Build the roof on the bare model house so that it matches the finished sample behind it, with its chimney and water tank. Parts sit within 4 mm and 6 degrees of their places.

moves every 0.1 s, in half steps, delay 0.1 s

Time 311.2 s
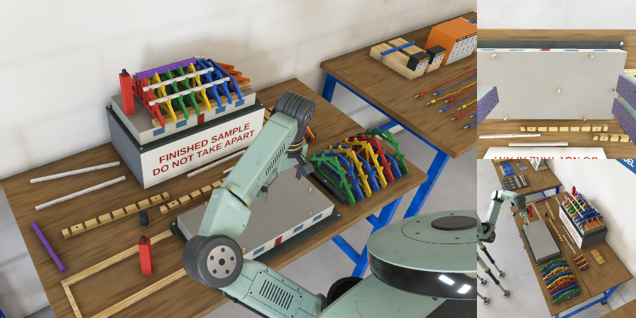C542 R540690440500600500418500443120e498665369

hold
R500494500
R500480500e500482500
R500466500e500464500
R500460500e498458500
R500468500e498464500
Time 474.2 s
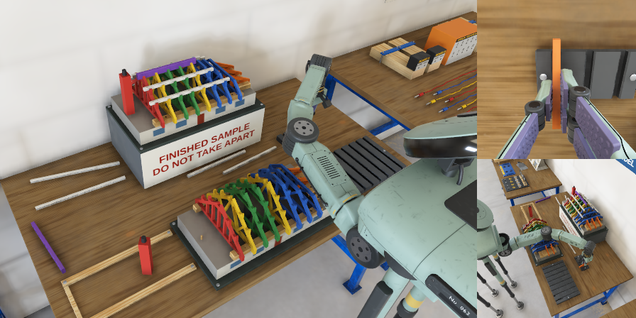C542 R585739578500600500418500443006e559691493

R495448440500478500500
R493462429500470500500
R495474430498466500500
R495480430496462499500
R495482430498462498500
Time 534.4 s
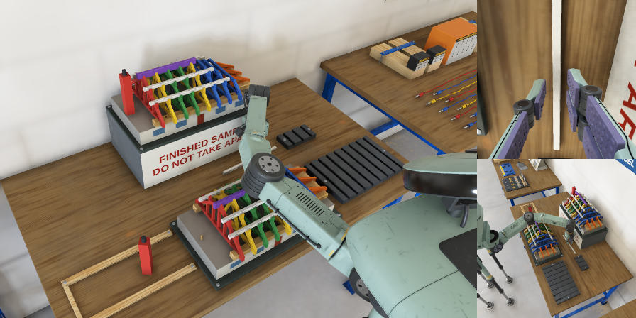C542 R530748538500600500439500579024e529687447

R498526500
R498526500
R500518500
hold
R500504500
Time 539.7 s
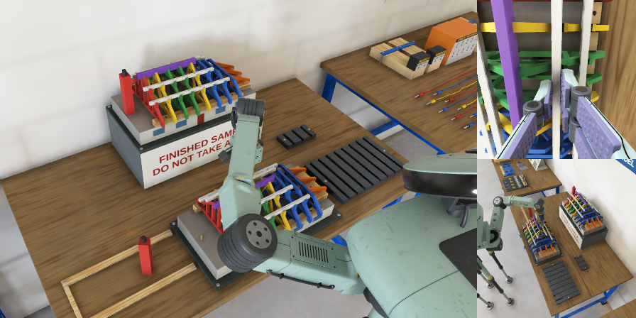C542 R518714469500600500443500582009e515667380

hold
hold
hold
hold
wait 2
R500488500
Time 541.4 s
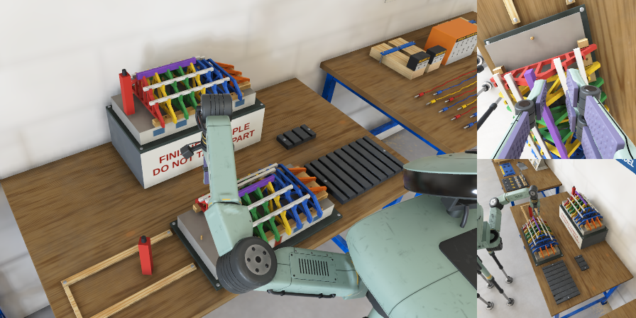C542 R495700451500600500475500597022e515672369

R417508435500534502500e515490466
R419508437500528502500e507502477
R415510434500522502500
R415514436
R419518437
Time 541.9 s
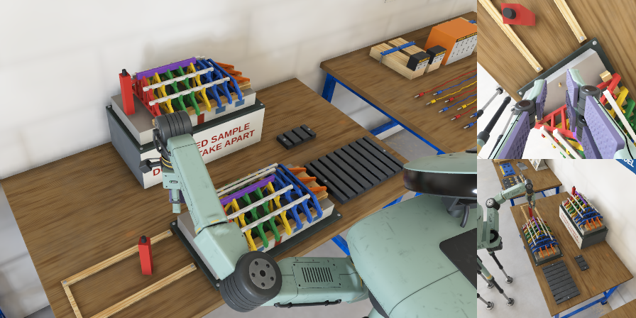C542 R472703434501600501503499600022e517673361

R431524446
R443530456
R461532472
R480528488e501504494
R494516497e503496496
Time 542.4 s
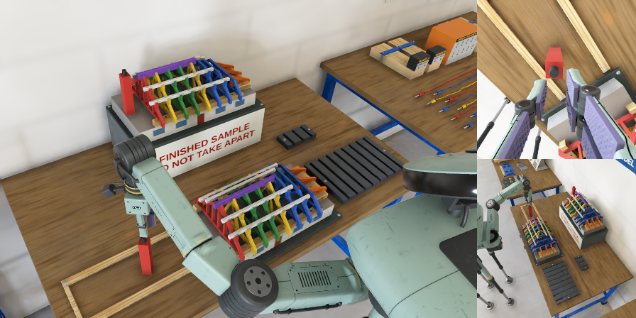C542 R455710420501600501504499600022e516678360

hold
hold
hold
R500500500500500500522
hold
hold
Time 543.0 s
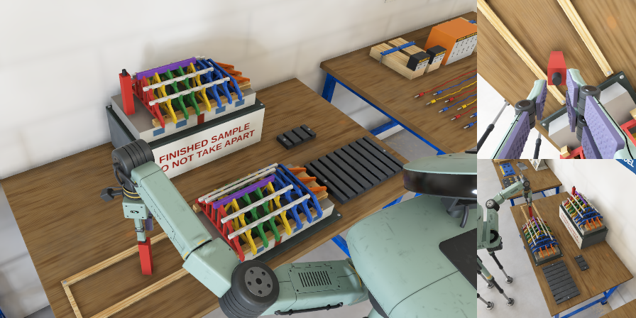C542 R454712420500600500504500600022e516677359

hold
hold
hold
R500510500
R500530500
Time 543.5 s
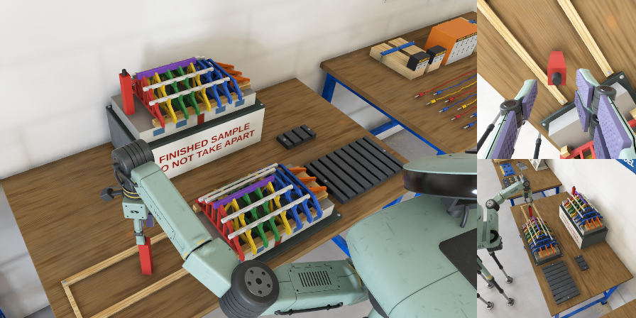C542 R454712420500600500504500600044e516677359

R500548500
R500558500
R500552500
R500536502
R500520500
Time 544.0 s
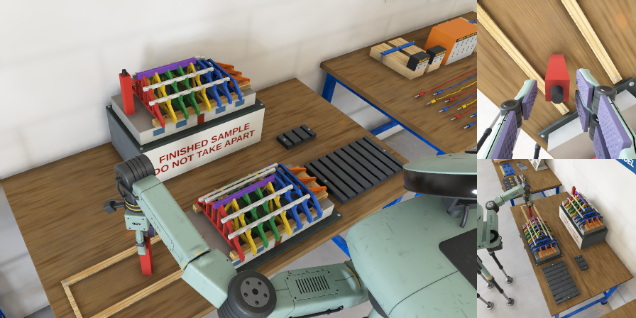C542 R454724420500600500504500600044e516683356

R500508500
hold
hold
R500500500500500500472
hold
hold
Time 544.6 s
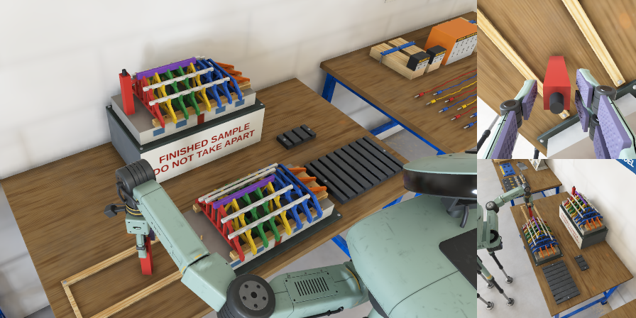C542 R454726420500600500504500600044e516684356

hold
hold
hold
hold
hold
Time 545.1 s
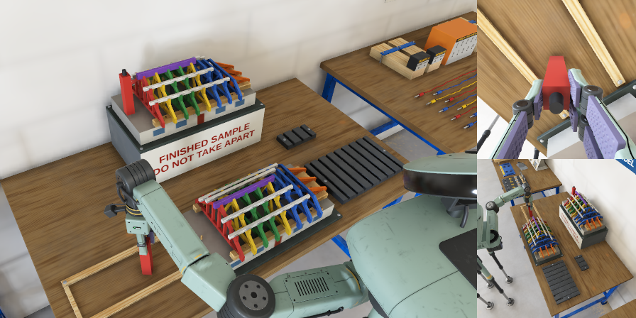C542 R454726420500600500504500600025e516684356

hold
hold
R500486500
R506470503
R522454512500490500500
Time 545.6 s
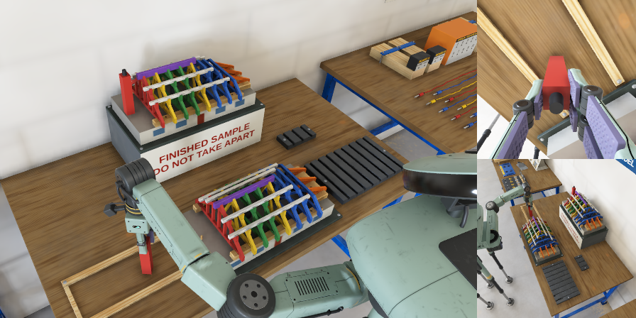C542 R454724420500600500504500600025e516684356

R539446520500476500500
R552448524498468500500
R563452531500466500500
R567460531500464498500
R567462531500462498500
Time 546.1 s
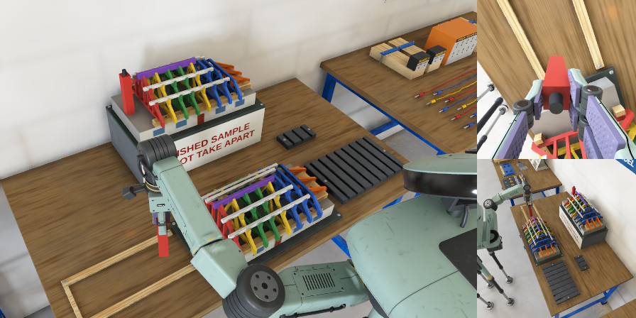C542 R467711426499600500479500598025e519675356

R569466534500462498500
R571470534500464498500e503486505
R569478534500468498500e501492506
R563492533500470498500e499498506
R541508522500482500500e495506503
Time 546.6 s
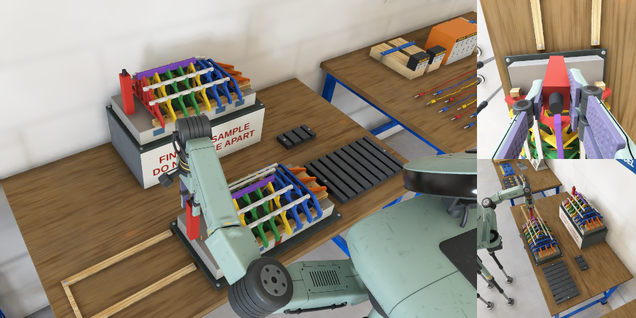C542 R486703435499600500448500585025e521669356

R520520510500494500500e501500496
R507518503e505494497
R502506500500500498500
hold
hold
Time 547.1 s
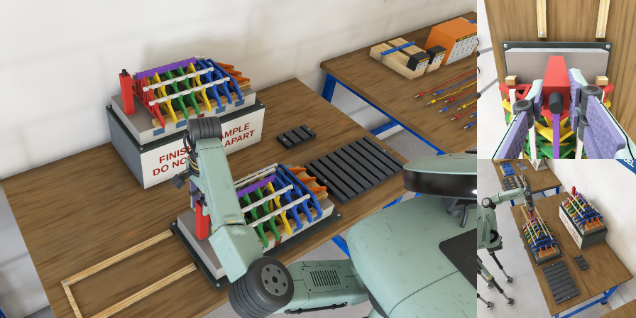C542 R491706438500600500443500582025e521669356

R500500500
R500502500500498500500
hold
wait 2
R500502500
R500506500
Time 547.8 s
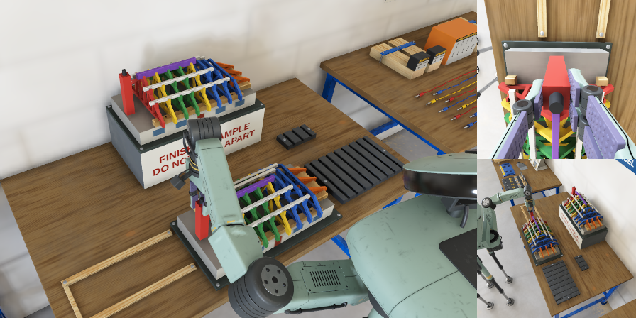C542 R491707438500600500442500582025e521669356

R500510500
R500512500
R500510500
R500510500
R500510500
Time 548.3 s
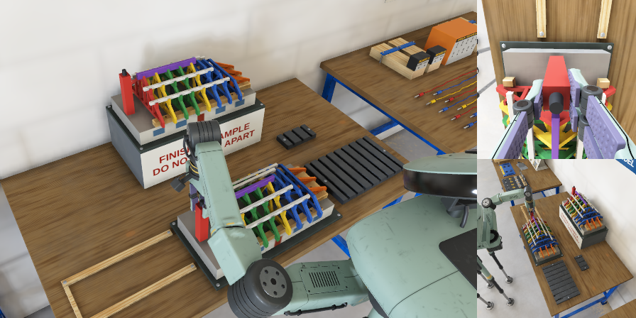C542 R491709438500600500442500582025e521670355

R500510500
R500508500
hold
hold
R500500500500500500513
hold
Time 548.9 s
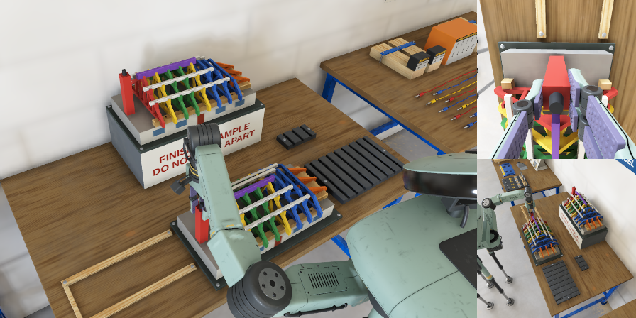C542 R491711438500600500442500582025e521671355

hold
hold
hold
hold
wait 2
R500488500
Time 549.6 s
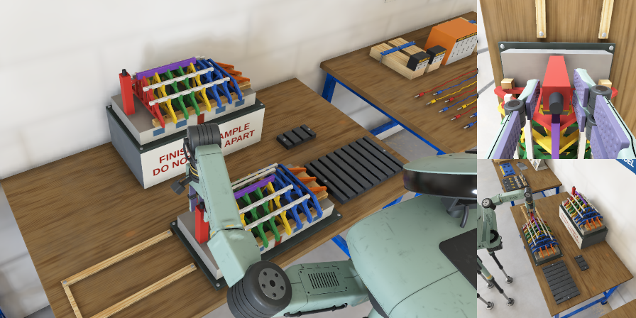C542 R491711438500600500442500582038e521671355

R500474500
R500454500e500488510
R499438496e498494512
R491434474e500498502
R482438448
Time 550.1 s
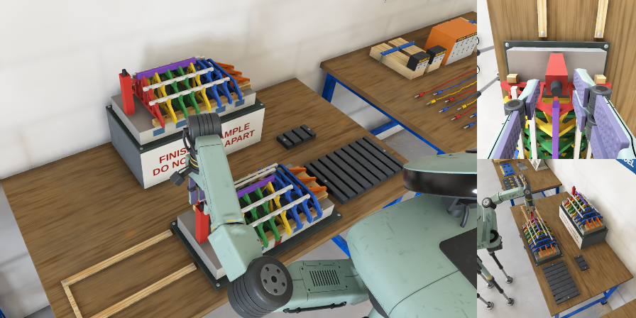C542 R491702437500600500442500582038e521669357

R472454425
R468474414
R471488419
R473494428
R479496443
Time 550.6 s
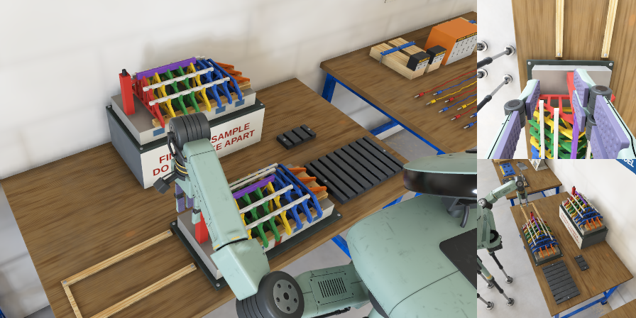C542 R484691418500600500443500582038e526669348

R485498462
R493500482
R499500494
hold
hold
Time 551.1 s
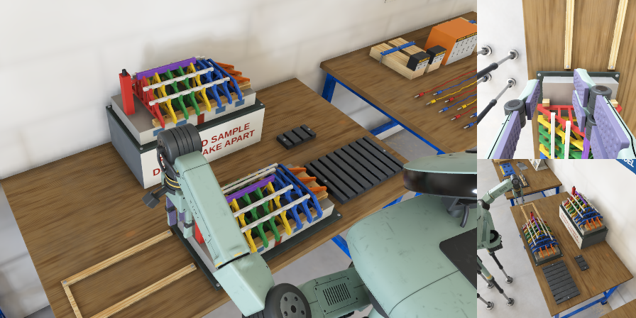C542 R480691409500600500443500582038e528670343

hold
hold
hold
hold
hold
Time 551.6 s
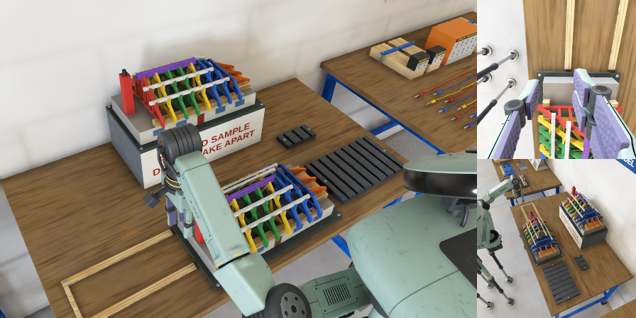C542 R480691409500600500442500582038e528669343

hold
hold
hold
hold
hold
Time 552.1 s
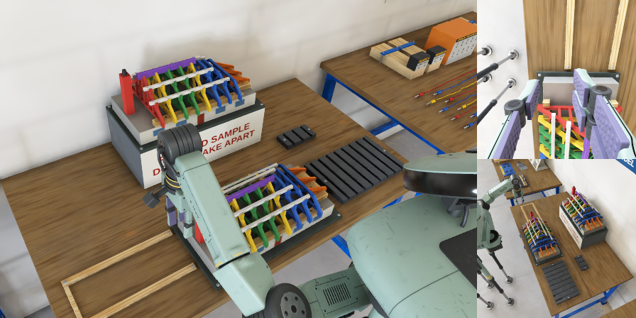C542 R480691409500600500442500582038e528669343

done
